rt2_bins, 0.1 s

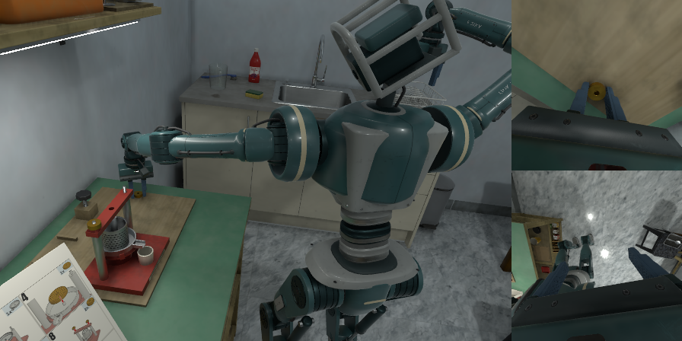R 292 -297 1291, 0 0 -100, 0 -100 0, 110. L 458 603 824, 0 0 -100, -17 99 0, 29. Base. Camera -639 503 1533, 84 -26 -49, -25 -97 8

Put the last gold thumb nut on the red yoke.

0 128 128 128 128 128 128 0 128 128 131 128 128 130 209 128 128 128
